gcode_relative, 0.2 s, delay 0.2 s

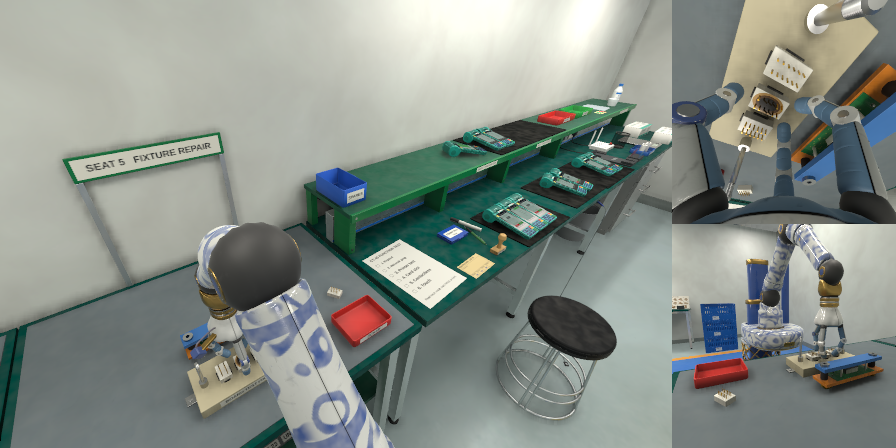R 528 26 53, 1 0 -100, 100 0 1, 53, tips 0 -57 147, 20 11 146, -20 11 147. Base. Camera 13 99 723, 68 -49 -54, -58 -81 0

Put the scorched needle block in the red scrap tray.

G91 G1 X0.2 Y0.1 Z-1.7 A0.0 B0.0 C0.0 S52.4
